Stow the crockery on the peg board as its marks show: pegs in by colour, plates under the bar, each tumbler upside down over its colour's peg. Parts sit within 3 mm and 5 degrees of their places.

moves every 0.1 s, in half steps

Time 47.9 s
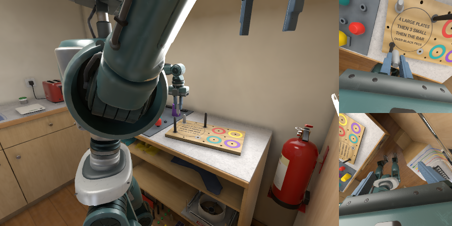C521 R550494351501600500529500404110e516462288 L512584475500600500587500450020e446533510

L589486434500528500500e619542477
L588488435500528500500e612530470
L578498442500524497500e595520467
L560514453500520497500
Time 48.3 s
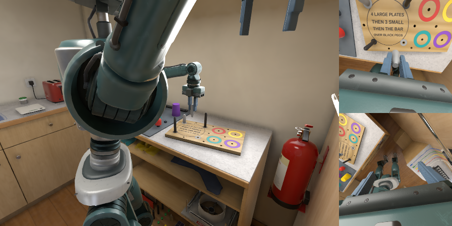C521 R550494351501600500529500404110e516462288 L531582462500600501575501434020e470540503

L540536470500514500500
L522556485500508500500
L509570495
L501574499
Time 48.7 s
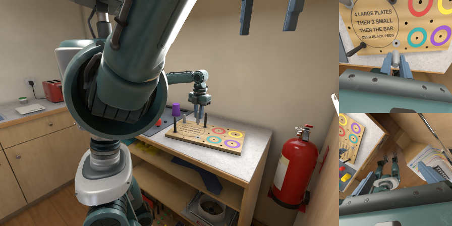C521 R550494351501600500529500404110e516462288 L536592458500600501570501429020e475545500

L500572500
L500566500
L500550500
L500532500
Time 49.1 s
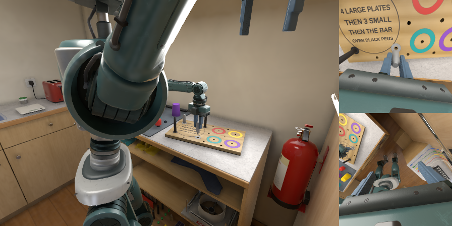C521 R550494351501600500529500404110e516462288 L536606458500600501570500429020e474550498

L500518500
hold
hold
hold
L501502499
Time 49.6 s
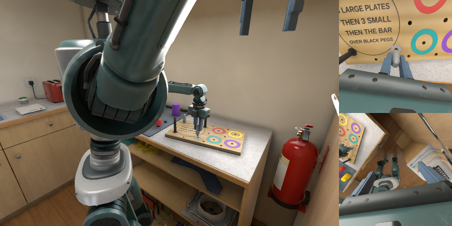C521 R550494351501600500529500404110e516462288 L536608458500600501570500429020e473551498

L504506499
L503510500500494500500
L501510501500488500500
L500510500500482500500
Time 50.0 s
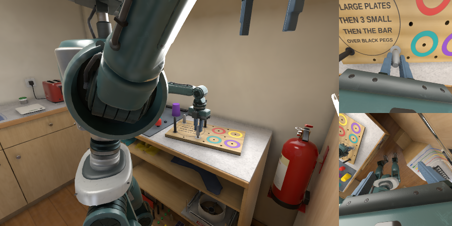C521 R550494351501600500529500404110e516462288 L537610458500600501574500433020e474552497

L500510500500480500500
L500510500500480500500
L500510500500482500500
L500510500500482500500
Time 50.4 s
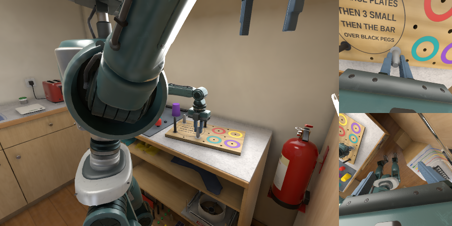C521 R550494351501600500529500404110e516462288 L537612458500600501583500444020e473554497

L500510500500482500500
L500510500500482500500
L500510500500482500500
L500508500500486500500
